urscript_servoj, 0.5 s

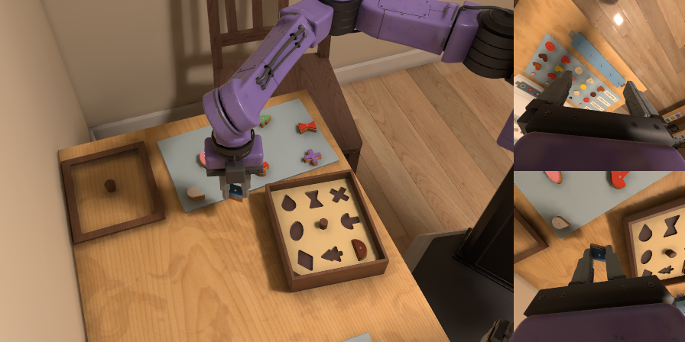R joints 98 79 84 88 -52 -113 4, 488 -508 896, 0 -1 -100, -66 75 -1, 25. L joints 132 -9 36 53 9 -99 64, 581 4 1028, 0 0 -100, 0 100 0, 94. Torso joints 667. Base. Camera 921 -141 1694, -49 -36 -80, -59 81 0
servoj([1.7163, 1.3827, 1.4645, 1.5280, -0.9094, -1.9644, 0.0714]) # right
rq_move(188) # right
servoj([2.2998, -0.1554, 0.6290, 0.9240, 0.1622, -1.7269, 1.1252]) # left
rq_move(0) # left
set_torso([0.667])
set_base([0.000, 0.000, 0.0000])

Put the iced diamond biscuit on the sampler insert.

servoj([1.7175, 1.2475, 1.4412, 1.7296, -0.9064, -1.9175, 0.4944]) # right
rq_move(202) # right
servoj([2.2982, -0.1547, 0.6278, 0.9281, 0.1586, -1.7192, 1.1222]) # left
set_torso([0.669])
